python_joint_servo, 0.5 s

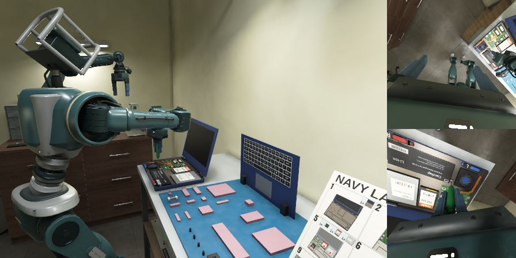R joints 83 22 -88 91 -97 89 -113, 469 -53 115, 0 0 -100, -4 100 0, 17. L joints 141 37 -124 81 -52 98 -146, 472 250 406, 0 0 -100, 0 -100 0, 110. Torso joints 408. Base. Camera -335 -930 490, 77 60 -21, 62 -79 -1
right.servo_j([1.444, 0.384, -1.529, 1.592, -1.691, 1.562, -1.976])
right.gripper.move(0.017)
left.servo_j([2.469, 0.647, -2.158, 1.407, -0.909, 1.719, -2.542])
left.gripper.move(0.110)
torso.move(0.408)
base.move(0.000, 0.000, 0.000)

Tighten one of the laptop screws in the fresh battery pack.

right.servo_j([1.406, 0.385, -1.483, 1.599, -1.729, 1.599, -0.758])
right.gripper.move(0.000)
left.servo_j([2.468, 0.647, -2.158, 1.406, -0.909, 1.719, -2.543])
